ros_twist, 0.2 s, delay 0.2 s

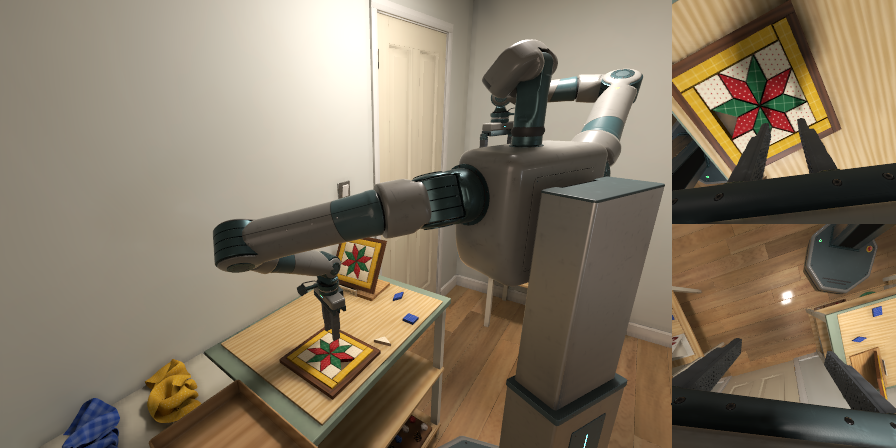R 489 -409 532, 0 0 -100, 0 100 0, 128. L 389 379 80, 9 -4 -100, 99 12 8, 42. Base. Camera -470 687 763, 88 -36 -32, -39 -92 -6

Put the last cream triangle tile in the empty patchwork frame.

right_twist: {linear: {x: 0.000, y: 0.000, z: 0.000}, angular: {x: 0.00, y: 0.00, z: 0.00}}
right_gripper: {position: 0.128}
left_twist: {linear: {x: -0.036, y: -0.130, z: 0.001}, angular: {x: 0.08, y: 0.04, z: -0.70}}
left_gripper: {position: 0.042}
cmd_vel: {linear: {x: 0.000, y: 0.000}, angular: {z: 0.00}}
